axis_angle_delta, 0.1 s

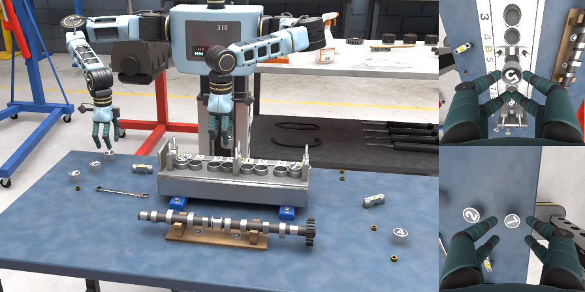R 352 -327 871, 0 0 -100, -100 1 0, 44, tips 19 -30 131, 19 30 131, -19 30 131, -19 -30 131. L 535 101 995, -1 -1 -100, 100 0 -1, 29, tips 19 23 130, 19 -23 131, -19 -7 126, -19 7 126. Base. Camera 1732 320 1516, -90 -17 -41, -18 98 -1

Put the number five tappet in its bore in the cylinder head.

right position: 0.0 0.0 0.0; thumb: 0.0 0.0 0.0; index: 0.0 0.0 0.0; middle: 0.0 0.0 0.0; ring: 0.0 0.0 -0.1
left position: 0.0 0.0 -0.6; rotation: 0.51 -0.83 0.21 0.1; gripper: 1.4; thumb: 0.0 -1.2 -0.4; index: 0.0 2.0 -0.7; middle: 0.0 0.3 -0.1; ring: 0.0 -0.2 -0.1
